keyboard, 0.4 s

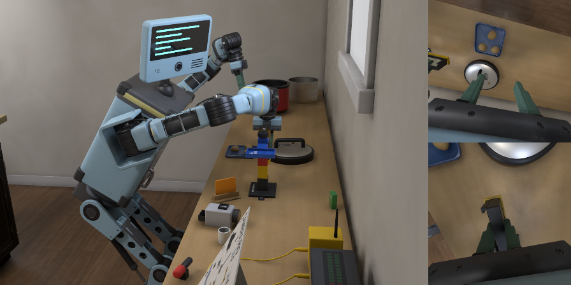R 194 671 1844, 0 100 1, 99 1 -16, 19. L 112 492 2154, 21 98 -4, 16 1 99, 58. Base. Camera 792, -1 33 94, 100 3 0

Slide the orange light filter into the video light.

R> d1 f3 z15
